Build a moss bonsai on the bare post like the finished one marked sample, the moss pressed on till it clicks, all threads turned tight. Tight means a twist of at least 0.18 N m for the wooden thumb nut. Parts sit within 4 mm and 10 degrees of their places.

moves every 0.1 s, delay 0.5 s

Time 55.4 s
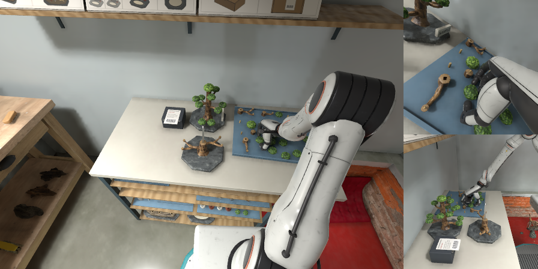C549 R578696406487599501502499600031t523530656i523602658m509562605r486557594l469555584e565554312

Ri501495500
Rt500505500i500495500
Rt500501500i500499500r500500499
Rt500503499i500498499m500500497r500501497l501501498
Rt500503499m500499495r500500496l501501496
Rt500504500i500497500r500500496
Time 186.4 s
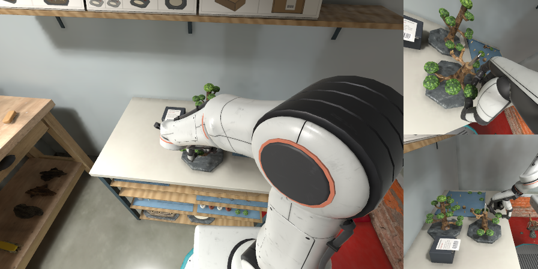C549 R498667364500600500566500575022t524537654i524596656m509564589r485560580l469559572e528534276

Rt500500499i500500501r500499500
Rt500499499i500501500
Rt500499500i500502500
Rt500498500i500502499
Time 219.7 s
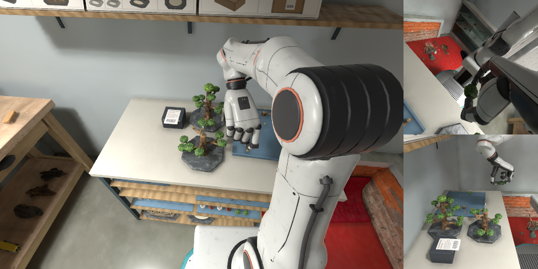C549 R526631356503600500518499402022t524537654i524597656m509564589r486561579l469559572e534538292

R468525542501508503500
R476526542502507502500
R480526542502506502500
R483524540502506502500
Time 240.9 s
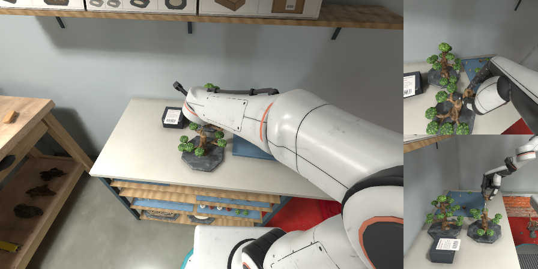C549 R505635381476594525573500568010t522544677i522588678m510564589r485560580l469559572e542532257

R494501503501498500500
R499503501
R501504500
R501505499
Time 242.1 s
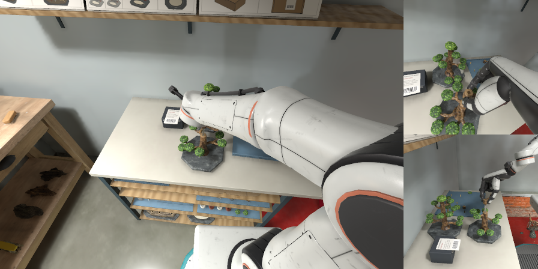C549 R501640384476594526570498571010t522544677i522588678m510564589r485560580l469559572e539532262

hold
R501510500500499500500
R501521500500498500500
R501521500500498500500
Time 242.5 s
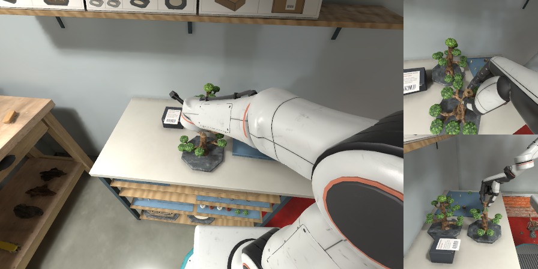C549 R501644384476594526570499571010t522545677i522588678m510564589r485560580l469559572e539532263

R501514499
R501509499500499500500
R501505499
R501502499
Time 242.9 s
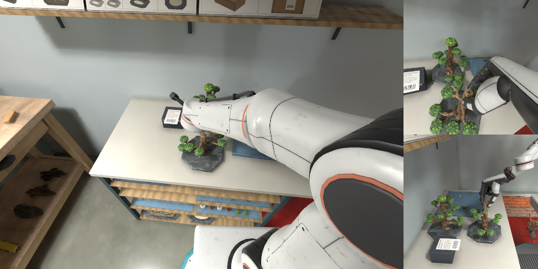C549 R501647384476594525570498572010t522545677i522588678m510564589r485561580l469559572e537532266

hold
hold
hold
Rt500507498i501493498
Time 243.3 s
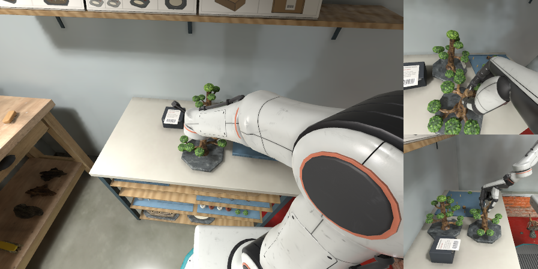C549 R501654384476594524568499573010t522544677i522588678m510564589r485561580l469559572e536533269

Rt499500500i500499500
Rt500499500i500501500
Rt500498500i500502500
Rt500498500i500502500
Rt500497500i499502500
Rt500497500i499504500m500499506r500500504l501498504
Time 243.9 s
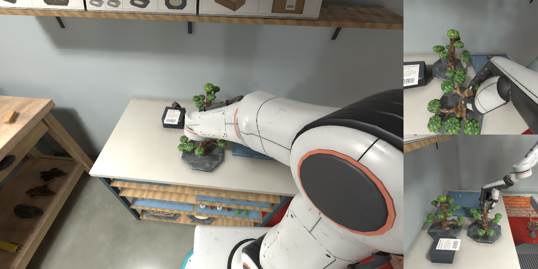C549 R501654384476594525568499573011t522544677i522588679m510564589r485561580l469559572e536533269

Ri499503500r500498505
Ri500501499m499498511r500497510l501497508
Rm499500507l500499505
Rm499501506r500500505l501499503
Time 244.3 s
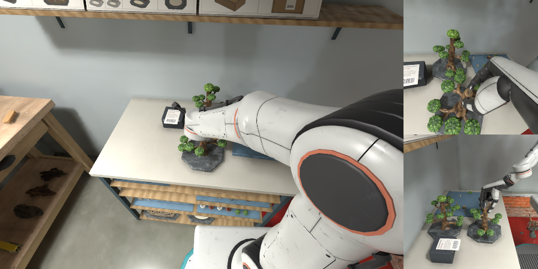C549 R501654384476594525568499573015t522542677i522591679m509564589r485561580l469559572e536533269

Rm500501505r500500503l501500502
Rm500500503r500500503l501500502
Rm500500503l500500502
Rm500500502r500500502l500500503
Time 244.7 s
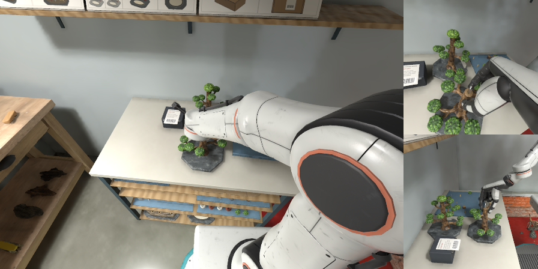C549 R501654384476594525568499573017t521539677i521594678m509562598r486558587l469556579e536533269

R502492498t500497500i500503500m500500503
R505479496m500500502
R515473494500500499500
R529477494497500498500
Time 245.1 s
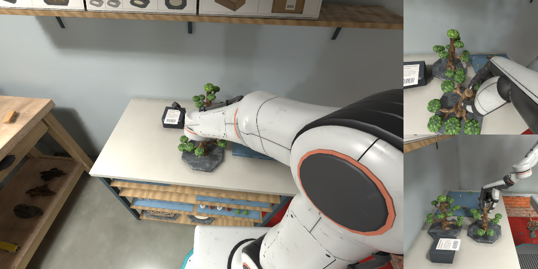C549 R501654384476594525568499573018t521539677i522594678m509562603r486558592l470556582e536533269

R539488504493501497500
R541502522489500496500
R542514535486499496500
R543517539486497497500
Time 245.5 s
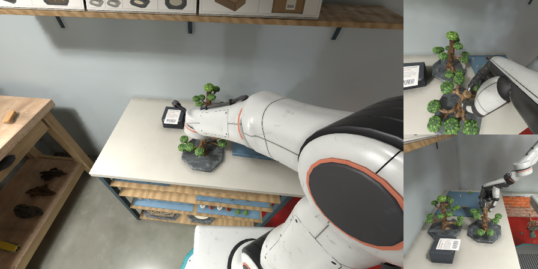C549 R503648383476594525568498573021t521537677i522596678m509562606r486558593l469556584e539532263

R546517540487496498500
R548517540489494500500
R548518540492492502500
R550519541494490503500
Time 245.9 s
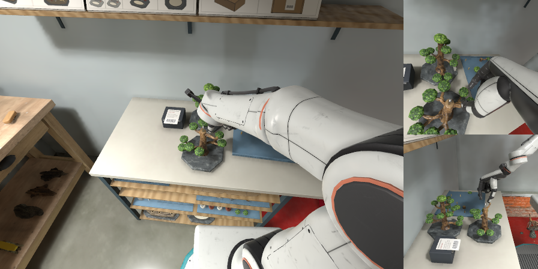C549 R519646388480597513568504573022t521536677i522597678m509562606r486558593l469556584e538532269

R550519540496489503500
R549518539499488504500
R550518539503486504500
R550519538506485504500
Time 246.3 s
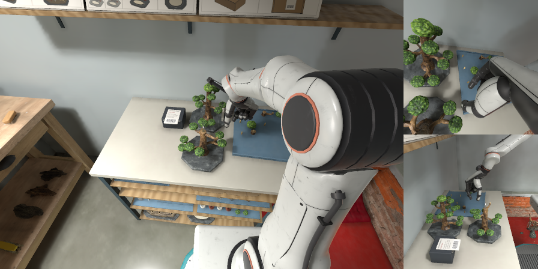C549 R538654404481598491562519576022t521536677i522597678m509562606r486558593l469556584e540538293

R549518537508484503500
R549519537510483502500
R548519537513483501500
R547518535516483500500
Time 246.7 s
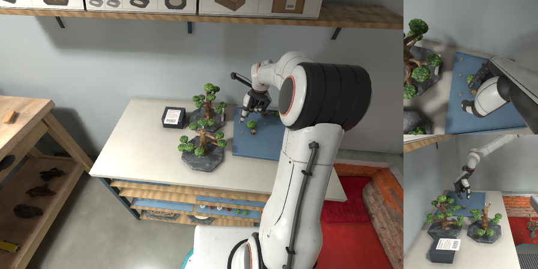C549 R558662422478595480545528585022t521536677i522597678m509562606r486558594l469556584e551551313

R542516531516485498500
R533513524514489497500
R520509516511493498500
R508504506
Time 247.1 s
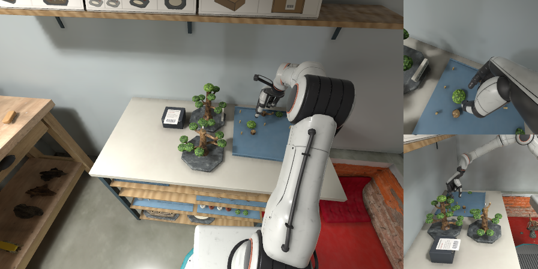C549 R579670439478596483519521596022t521536677i522597678m509562606r486558594l469556584e564567326

R501501501
hold
hold
hold
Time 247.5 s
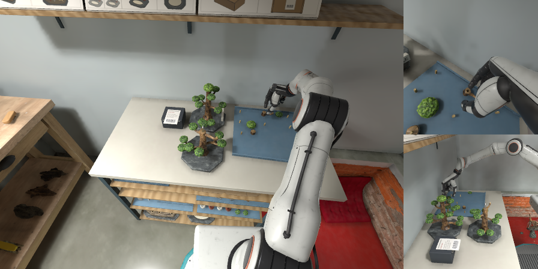C549 R595676452483598497498502600022t521536677i522597678m509562606r486558594l469556584e573581331

hold
R498499499
hold
hold
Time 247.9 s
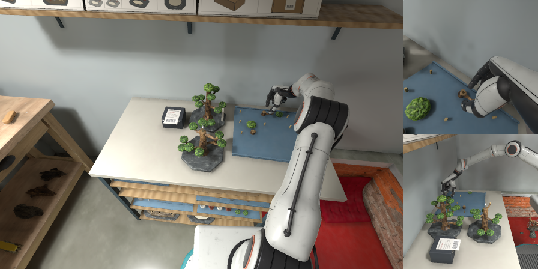C549 R596677454483598501497499600022t521536677i522597678m509562606r486558594l469556584e574581331

hold
R497505503
R495511508
R494517509500499500500
R496518508500499500500
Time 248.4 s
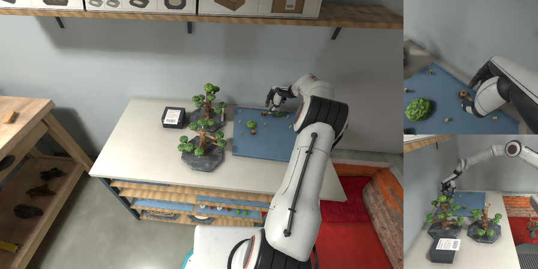C549 R596677454483598501498499600022t521536677i522597678m509562606r486558594l469556584e574581331

R498517505
R499514502
R499510499
R499507499500500500500
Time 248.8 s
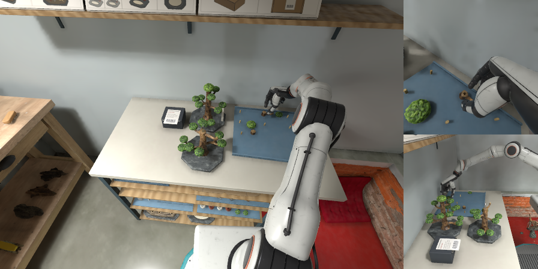C549 R595680456483598500497499600022t521536677i522597678m509562606r486558594l469556584e574586333

hold
R500500499
hold
hold
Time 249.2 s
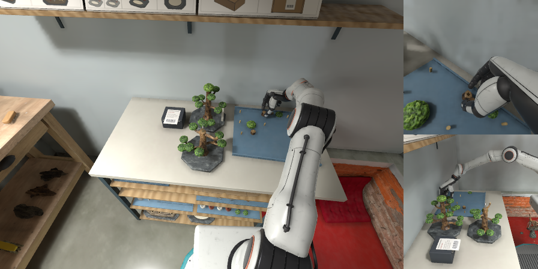C549 R594688458482598500496500600022t521536677i522597678m509562606r486558594l469556584e574591335

hold
hold
R500498499
hold
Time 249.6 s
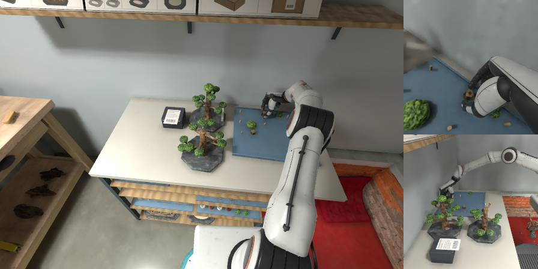C549 R594690458482598500496500600022t521536677i522597678m509562606r486558594l469556584e574592336

R500498499
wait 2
Rt500507500i499496500
hold
Rt500507500i500496500
Rt500505500i500495500
Rt500505500i500495500
Rt500505500i500495500
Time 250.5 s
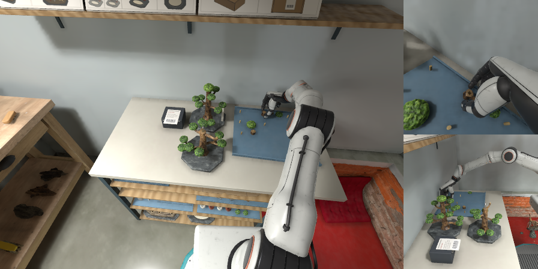C549 R594689458482598500496500600021t521537677i522596678m509562606r486558594l469556584e574592336

Rt500500499i501495500
Rt500502499i500499500
Rt500507498i500495499m500500499r500500499l501500499
Rt501513497i501491497m500499495r500500496l501500496
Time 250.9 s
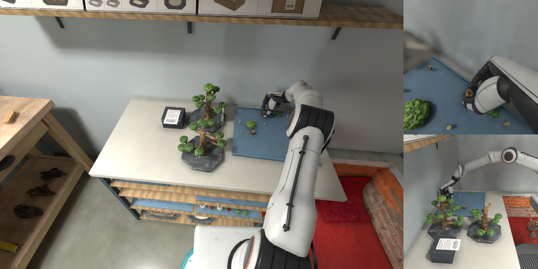C549 R594689458482598500496500600010t522545677i522590678m509562606r486558594l469556584e574592336

Rt501515496i502488496l501501496
Rm500500495r500500496l501501496
Rt501514496m500500495r500500496l501501497
Rr500501496l501501497
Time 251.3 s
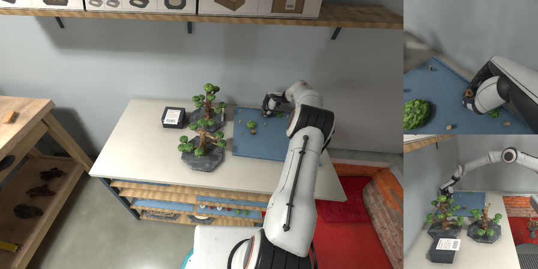C549 R594689458482598500496500600009t521545677i522588678m509562605r486558593l469556584e574592336

Rm500500496r500501496l500501497
Rm500500496r500501496l500501497
hold
R499496499m500500496r500501496l500501497
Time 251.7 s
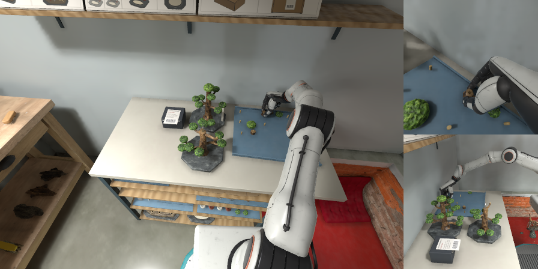C549 R594689458482598500496500600007t521547677i522587678m509562599r486557588l470557579e574592336

R499493499m500500496l500501497
R500487499
R500482499t502514497m500501497r499502498
R498474496500502500500
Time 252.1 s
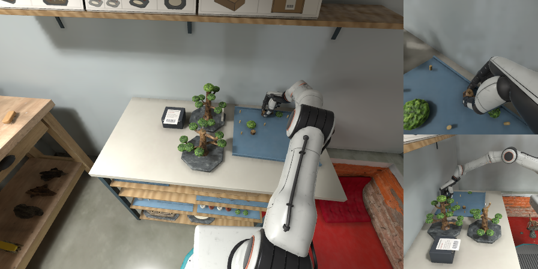C549 R594689458482598500496500600007t521547677i522587678m509562594r486558584l470558575e574592336

R496465490500507500500
R493458483500512500500
R491456477500516500500
R490455474499518500500
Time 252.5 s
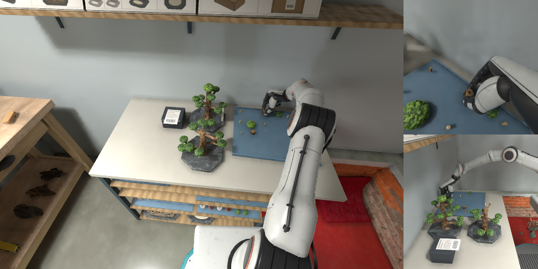C549 R594685458482598500496500600007t521547677i522588678m510562590r486559581l469559573e574589335

R489452472499519500500
R489452471498519499500
R489454473498518499500
R489455474498518500500
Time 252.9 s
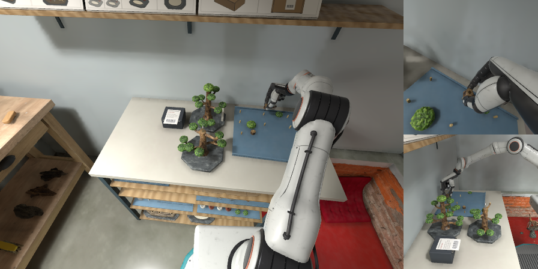C549 R592668452482598504513499599007t522548677i522588678m510563589r486561580l469559572e568570326

R489455474498518500500
R489452472498520499500
R488448470497521499500
R488447469497521500500
